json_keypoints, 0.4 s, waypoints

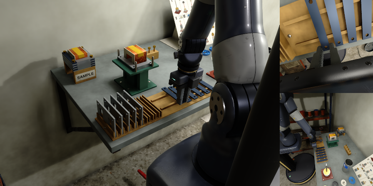R 357 -134 30, 3 0 -100, 1 -100 0, 18. Base. Camera -153 405 566, 67 -47 -58, -56 -83 1
{"arm": {"points": [353.2, -134.4, 149.8, 356.6, -114.9, 29.9, 356.9, -153.2, 29.8]}, "base": [0.0, 0.0, 0.000]}

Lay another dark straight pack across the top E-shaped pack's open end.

{"arm": {"points": [380.7, -129.9, 288.6, 384.3, -119.6, 168.7, 384.4, -139.6, 168.7]}, "base": [0.0, 0.1, 0.000]}
